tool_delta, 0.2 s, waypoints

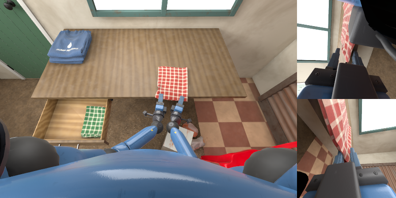R 226 788 421, 37 12 92, 5 -99 11, 24. L 84 784 431, 16 17 97, -3 98 -17, 42. Base. Camera 1595, 0 88 47, 100 0 0

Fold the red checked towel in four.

R500500501501500500492 L500500499499500499500 B500500500
